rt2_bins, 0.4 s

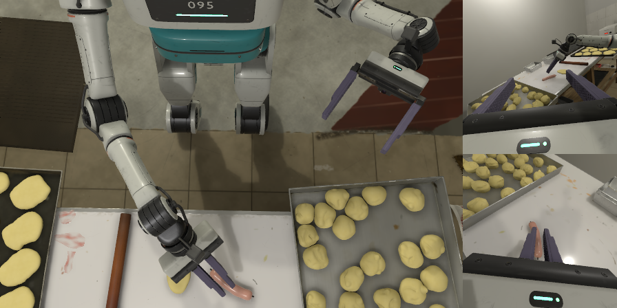R 677 52 867, 56 50 -66, 67 -75 0, 17. L 344 322 1020, 81 -58 -7, -58 -80 -18, 128. Camera 575 64 1766, -23 0 -97, -2 100 0

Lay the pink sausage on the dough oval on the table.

0 128 131 115 124 133 177 132 128 128 128 128 128 128 0
